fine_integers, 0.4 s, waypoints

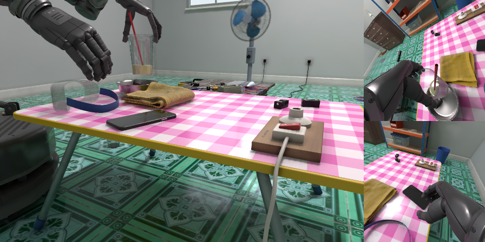R 447 -333 448, 33 34 -88, 71 -70 0, 36, tips 15 21 125, 21 73 126, 3 72 126, -12 73 121, -28 74 109. L 583 -32 521, -1 1 -100, -95 31 1, 88, tips 16 7 125, 20 -97 126, 4 -95 126, -12 -92 121, -28 -94 107. Camera 479 -911 492, 25 92 -28, 96 -27 -1
44700,-33263,44768,-26558,-11074,-6607,3616,1481,2118,12454,2114,7255,12550,348,7213,12557,-1244,7267,12146,-2785,7430,10942,58283,-3209,52102,18421,-25417,-147,8800,1575,728,12454,2027,-9684,12598,429,-9462,12624,-1222,-9179,12150,-2780,-9381,10723

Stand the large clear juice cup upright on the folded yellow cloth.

44705,-33204,44821,-26559,-11090,-6614,3608,1484,2101,12427,2119,7289,12533,351,7219,12554,-1290,7194,12201,-2802,7460,10956,59672,-10820,52168,18522,-25351,70,7518,1376,-873,12754,2017,-9131,12709,425,-8450,12624,-1226,-9159,12151,-2779,-9377,10726
